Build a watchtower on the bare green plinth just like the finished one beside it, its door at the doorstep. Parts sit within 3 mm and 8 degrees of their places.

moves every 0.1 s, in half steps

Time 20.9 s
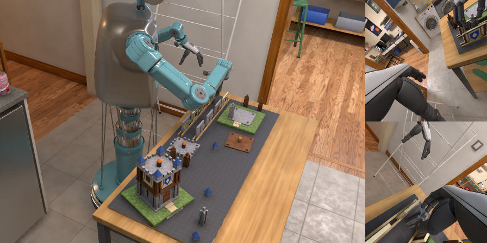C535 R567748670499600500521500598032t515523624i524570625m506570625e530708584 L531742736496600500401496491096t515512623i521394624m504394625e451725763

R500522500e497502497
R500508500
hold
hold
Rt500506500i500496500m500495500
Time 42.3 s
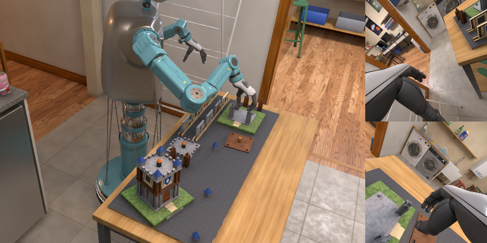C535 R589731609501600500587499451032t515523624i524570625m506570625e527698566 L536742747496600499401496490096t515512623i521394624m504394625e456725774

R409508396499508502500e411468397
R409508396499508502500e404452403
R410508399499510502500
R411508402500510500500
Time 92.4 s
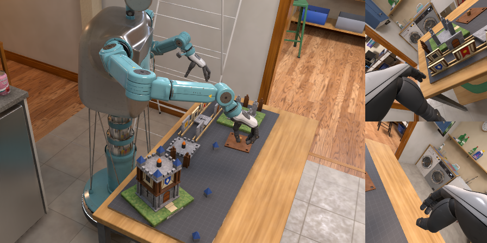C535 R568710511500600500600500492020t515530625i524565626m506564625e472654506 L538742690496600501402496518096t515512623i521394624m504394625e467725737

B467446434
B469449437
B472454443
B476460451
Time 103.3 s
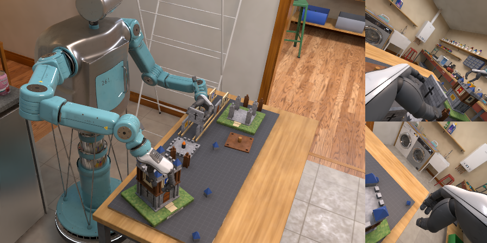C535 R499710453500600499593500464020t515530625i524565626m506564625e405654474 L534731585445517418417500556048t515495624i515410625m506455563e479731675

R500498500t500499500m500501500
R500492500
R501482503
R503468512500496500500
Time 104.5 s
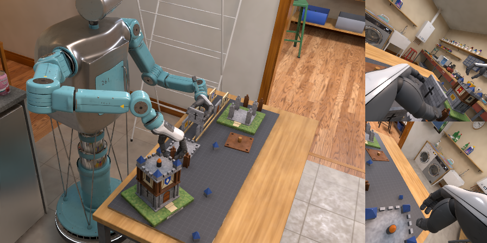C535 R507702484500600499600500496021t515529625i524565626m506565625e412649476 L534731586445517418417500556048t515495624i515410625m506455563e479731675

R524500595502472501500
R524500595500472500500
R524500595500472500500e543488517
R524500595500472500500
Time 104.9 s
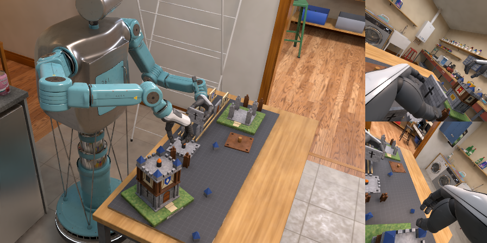C535 R512702505500600499599501517021t515529625i524565626m506565625e420647479 L534731585445517418417500556048t515495624i515410625m506455563e479732675

R524500595502472501500
R524500595502472501500
R523500594500474500500
R523500594501474498500e552498531
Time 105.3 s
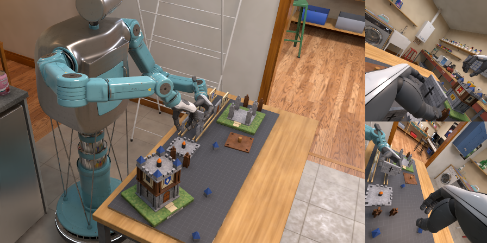C535 R518702525499600499593501536021t515529625i524565626m506565625e431647484 L534731585445517418417500556048t515495624i515410625m506455563e479732675

R524500595500472500500e556498537
R525500593500472500500e558498542
R524500595502472501500
R524500595502472501500
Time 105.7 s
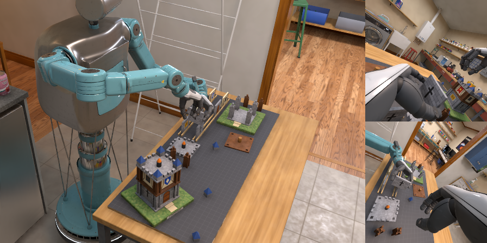C535 R523702545499600499584501554021t515529625i524565626m506565625e444647493 L534731586445517418417500556048t515495624i515410625m506455563e479731675

R524500595500472500500
R524500595501472498500e556510559
R524500597501472498500e554508565
R524500597500472500500
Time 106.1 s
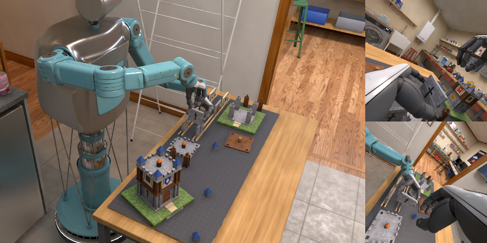C535 R529702565499600499571501570021t515529625i524565626m506565625e456649505 L534731585445517418417500556048t515495624i515410625m506455563e479731675

R523502594500472500500
R521512583500476500500
R516530565500482500500
R509550537501490498500
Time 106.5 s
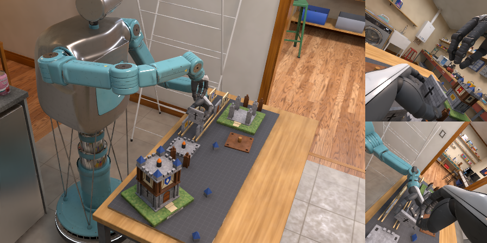C535 R533705583499600498557502582021t515529625i524565626m506565625e465655519 L534731586445517418417500556048t515495624i515410625m506455563e479731675

R505562513501496498500e507530510
R502548501
R500526500
R498510499
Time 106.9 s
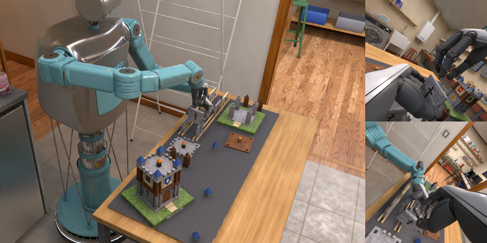C535 R534715585500600499556501583021t515529625i524565626m506565625e466660521 L534731585445517418417500556048t515495624i515410625m506455563e479732675

hold
hold
hold
R500506500
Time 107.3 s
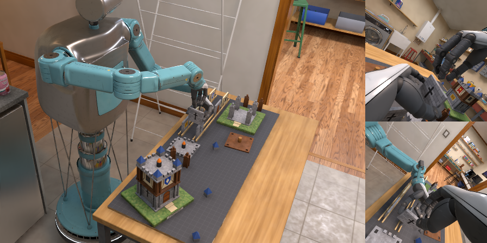C535 R534715584500600499556501583021t515529625i524565626m506565625e466660521 L534731586445517418417500556048t515495624i515410625m506455563e479732675

R500512500
R500516500
R500516500
R499518502
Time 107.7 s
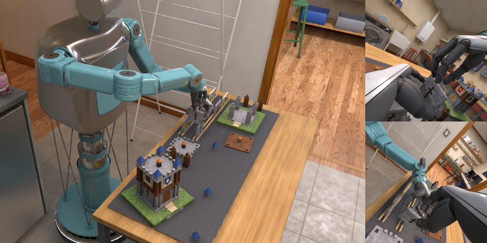C535 R534719584500600499556501583021t515529625i524565626m506565625e466662521 L534731586445517418417500556048t515495624i515410625m506455563e479732675

R500518500
R500518500
R500516500
R500516500
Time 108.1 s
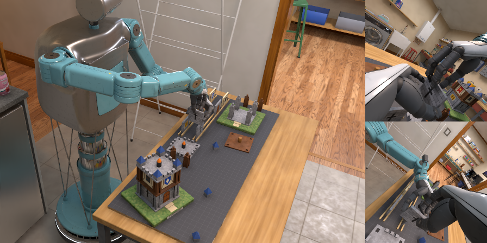C535 R534722584500600499556501583021t515529625i524565626m506565625e466664521 L534731586445517418417500556048t515495624i515410625m506455563e479732675

R500516500
R500512500
R500504500
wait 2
Rt500506500i500494500m500495500
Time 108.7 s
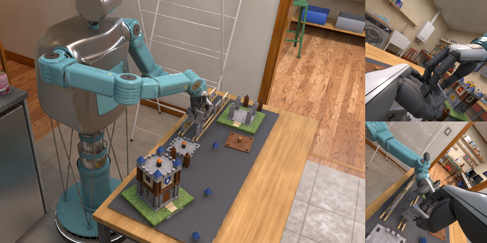C535 R534724584500600499556501583021t515529625i524565626m506565625e466665521 L534731586445517418417500556048t515495624i515410625m506455563e479732675

hold
Rt500506500i500493500m500495500
Rt500505500i500493500m500495500
Rt500505500i500493500m500495500
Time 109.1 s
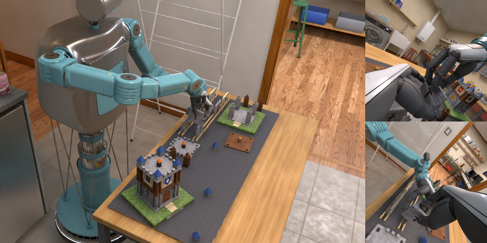C535 R534724584500600499556501583008t515535625i524557626m506559625e466665521 L534731586445517418417500556048t515495624i515410625m506455563e479732675

Rt500503500m500495500
Rt500500499i499498499m500495500
Rt500505498i499495498m500499499
Rt500510497i499494498m500499498
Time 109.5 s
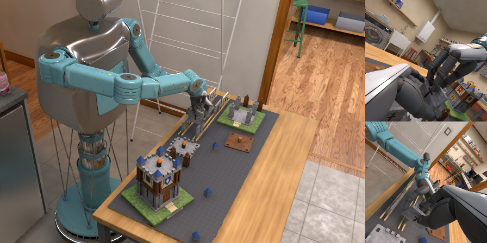C535 R534724584500600499556501583005t515534625i524554626m507555626e466665521 L534731585445517418417500556048t515495624i515410625m506455563e479732675

Rt501514496i499493498m499498498
Rt501514496i498492497m499496498
Ri497491497
Rm500495498
hold
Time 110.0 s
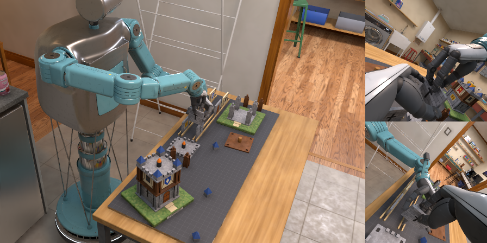C535 R534724584500600499556501583003t515537625i524554627m506555625e466665521 L534731585445517418417500556048t515495624i515410625m506455563e479732675

hold
Lt501495500i500505500
Lt499500500i500500501
Lt500501500i500499500
Lt500502500i500499500
Lt500502500i500498500
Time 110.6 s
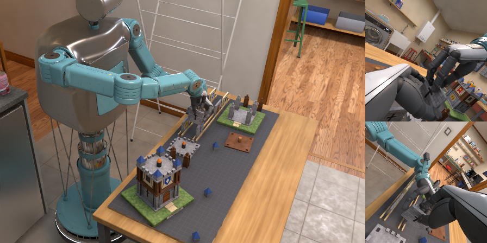C535 R534724584500600499556501583003t515536625i524554627m506555625e466665521 L534731585445517418417500556050t515497624i515408625m506455563e479732675

Lt500503500i500498500
Lt500509500i500492500m500501504
Lt500510500i500492500m500501507
Lm500502507
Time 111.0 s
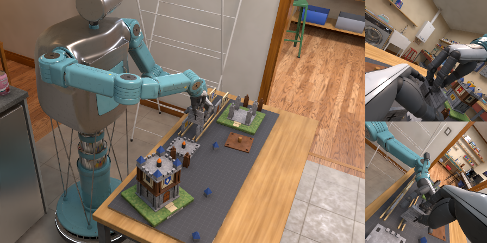C535 R534724584500600499556501583003t515536625i524554626m506555625e466665521 L534731586445517418417500556062t515505625i515400625m506456567e479732675

Lm500500506
L503500503m500500504
L507498510
L515492525m500500502
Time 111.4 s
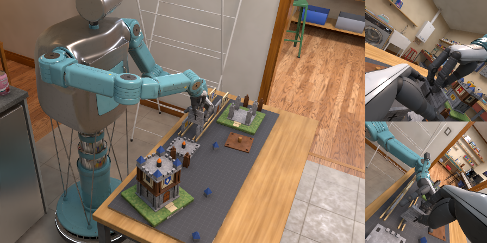C535 R534724584500600499556501583003t515536625i524554626m506555625e466665521 L535731586445517418417500556065t515508624i515401626m506457573e479731675

L529484547
L531482567507502494500
L521480583518504484500
L505480590530506474500
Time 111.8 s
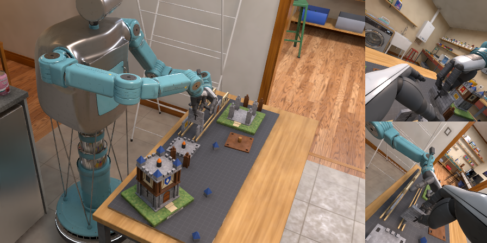C535 R534724584500600499556501583003t515536625i524554626m506555625e466665521 L540728599445525420418501557065t515508624i515401626m506457574e483727683

L492482593537508467500
L483484594542510462500
L481486593544510463500
L480486590544510463500
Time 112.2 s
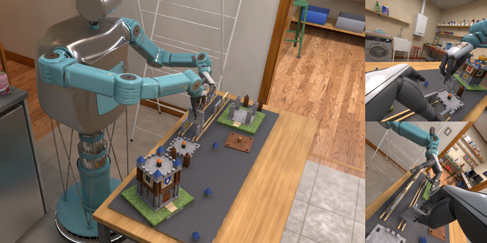C535 R534724584500600499556501583003t515536625i524554626m506555625e466665521 L538726620452560436422504563064t515508624i515401626m506457574e482716701

L480486590544510463500
L480488590543512465500
L480488590543510465500
L479488589544510463500
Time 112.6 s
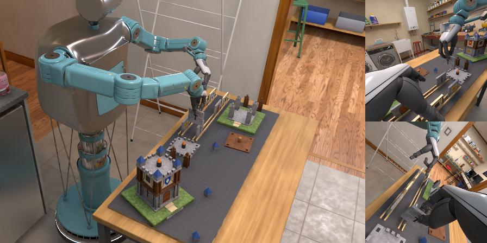C535 R534724584500600499556501583003t515536625i524554626m506555625e466665521 L535724640469587462428504569064t515508624i515401626m506457574e476705715

L478490591544510461500
L479492587541510464500
L481494579537508468500
L486496560529506476500
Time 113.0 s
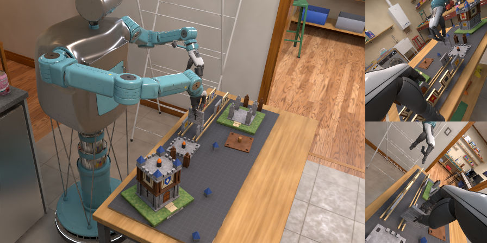C535 R533724584500600499556501583003t515536625i524554626m506555625e466665521 L531723660493599491434502575064t515508624i515400626m506457574e465702720

L492498536517504486500
L497498516509502495500
R500500500
hold
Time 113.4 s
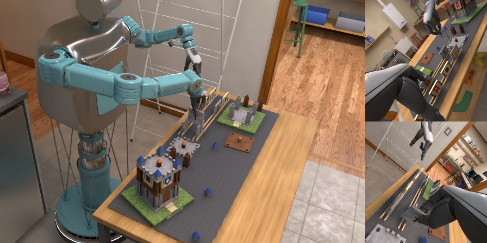C535 R533724584500600499556501583003t515536625i524554626m506555625e466665521 L531722665500600500435500576064t515508624i515400626m506457574e462703720

L500500500500500500500
hold
L496498498
L492494498
L481482498
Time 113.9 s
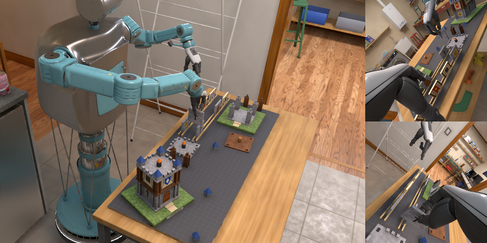C535 R533724584500600499556501583003t515536625i524554626m506555625e466665521 L530722665500600500435500576064t515508624i515400626m506457574e462703720

Rt503513496 L464466497
L453454496
L452452495
L462462496
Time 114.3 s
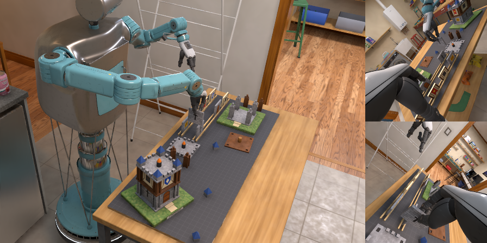C535 R533724584500600499556501583003t515536625i524554626m506555625e466665521 L521713664500600500435500576064t515508624i515400626m506457574e459703721

L477478498
L491490500
hold
L500498500
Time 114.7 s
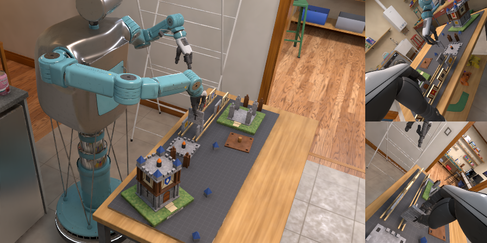C535 R533724584500600499556501583003t515536625i524554626m506555625e466665521 L518710664500600500435500576064t515508624i515400626m506457574e459703721

hold
hold
B501502503
B504505510
B507510521
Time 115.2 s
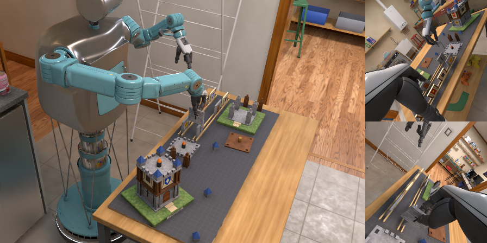C535 R534724586500600499555501584003t515536625i524554626m506555625e468665522 L518710666500600500434500575064t515508624i515400626m506457574e459703722

B511516533
B514521544
B517526553
B520530561
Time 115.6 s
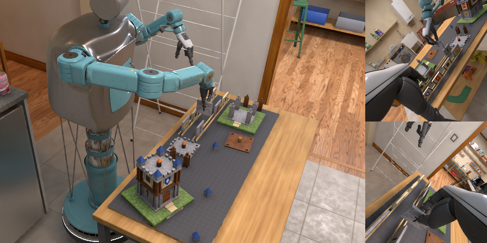C535 R546724608500600499544501590003t515536625i524554626m506555625e488665536 L519710684500600500425500566064t515508624i515400626m506457574e453703733

B522533567
B522535572
B523537575
B524538577
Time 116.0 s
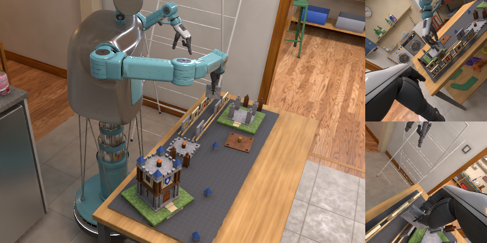C535 R558724647500600499523501597003t515536625i524554626m506555625e517665564 L516710716500600500413500549064t515508624i515400626m506457574e441703749

B524538577
B523537575
B522535571
L498500499 B521532566
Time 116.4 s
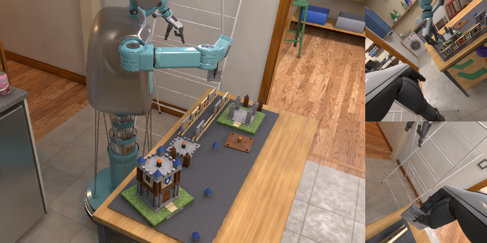C535 R561724691500600499500501600003t515536625i524554626m506555625e540665601 L504710749500600500404500527064t515508624i515400626m506457574e424703763

B519529560
B516525551
B513520542
B510515532
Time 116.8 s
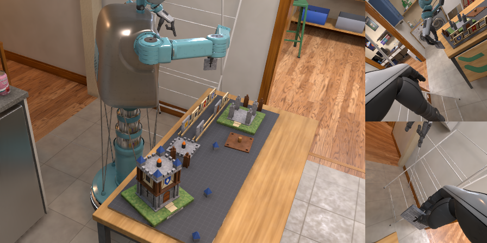C535 R557724722501600498484502599003t515536625i524554626m506555625e551665629 L492710769500600500401500511064t515508624i515400626m506457574e410703770

B507510521
B503504509
hold
hold
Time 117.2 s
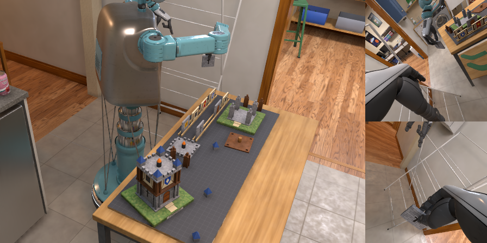C535 R556724729501600499480501598003t515536625i524554626m506555625e553665636 L488710774500600500400500507064t515508624i515400626m506457574e407703772

hold
hold
hold
hold
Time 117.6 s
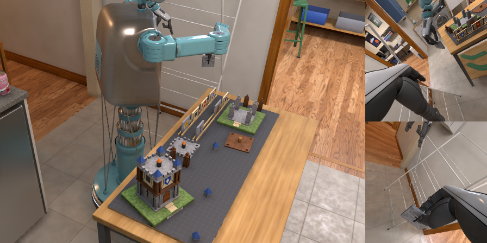C535 R556724729501600499480501598003t515536625i524554626m506555625e553665636 L488710774500600500400500508064t515508624i515400626m506457574e407703772

R504498491502502501500
R511498481502504501500
R525494454502510501500
R540490428502516501500
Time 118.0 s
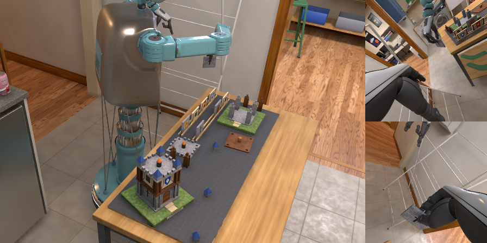C535 R558724724500600500484500599003t515536625i524554626m506555625e556664630 L488710774500600500400500508064t515508624i515400626m506457574e407703772

R554486402500522500500e526472402
R560484389499526502500e520470390
R562482385499526502500e512476389
R562486385499526502500e503482393
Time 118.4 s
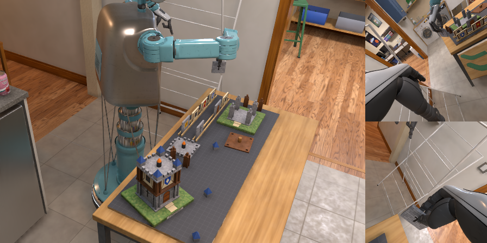C535 R570720702500600500502500600003t515536625i524554626m506555625e560659608 L488710774500600500400500508064t515508624i515400626m506457574e407703772

R561486387500524500500e494482398
R560484389500524500500
R561484387498526499500
R563484388497526501500
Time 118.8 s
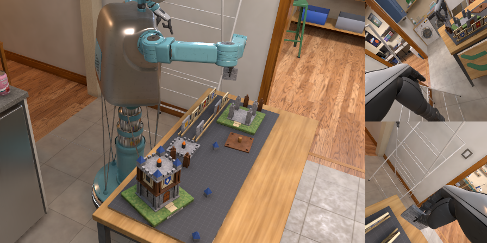C535 R583717678500600501520499598003t515536625i524554626m506555625e557657586 L488710774500600500400500508064t515508624i515400626m506457574e407703772

R563484388499526502500e473494419
R560486389500524500500
R559492391498524499500
R557504396498524499500
